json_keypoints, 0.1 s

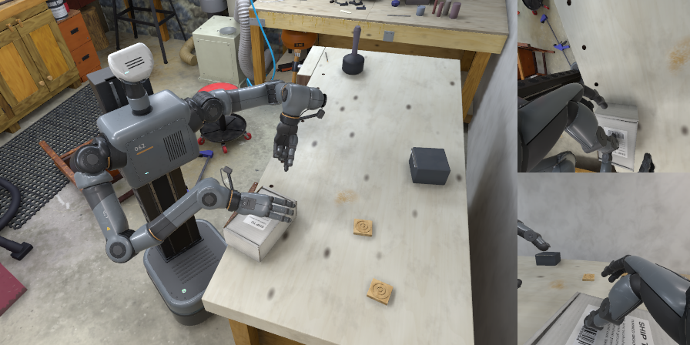R 527 181 111, 9 68 -73, 89 28 37, 81, tips 21 -1 124, 28 97 125, 6 97 124, -17 97 121. L 444 288 167, 58 -59 -56, 61 -14 78, 39, tips 17 -9 124, 27 -84 125, 6 -44 75, -13 -40 67. Base. Camera 1115 -274 984, -60 40 -70, 61 79 -6
{"right": {"points": [517.1, 99.6, 198.2, 482.6, 166.9, 92.2, 572.2, 195.4, 129.4], "thumb": [20.6, -0.9, 124.3], "index": [28.1, 96.7, 124.7], "middle": [5.6, 96.6, 124.4], "ring": [-17.1, 97.1, 121.1]}, "left": {"points": [374.8, 359.6, 234.5, 462.2, 284.2, 190.3, 426.3, 292.5, 144.4], "thumb": [17.0, -8.7, 124.1], "index": [26.9, -84.1, 125.1], "middle": [5.6, -43.9, 74.7], "ring": [-13.1, -40.1, 66.7]}, "base": [0.0, 0.0, 0.000]}

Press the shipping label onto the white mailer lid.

{"right": {"points": [519.1, 101.0, 212.4, 483.9, 167.6, 105.6, 575.9, 196.8, 143.9], "thumb": [15.9, -3.7, 123.2], "index": [27.8, 96.9, 124.7], "ring": [-17.2, 97.1, 121.3]}, "left": {"points": [376.3, 361.1, 233.5, 463.6, 285.7, 189.2, 427.7, 293.9, 143.4], "thumb": [17.2, -8.8, 124.1], "index": [27.2, -84.3, 125.1], "middle": [5.6, -43.9, 74.8], "ring": [-13.2, -40.1, 66.5]}, "base": [0.1, 0.0, 0.000]}
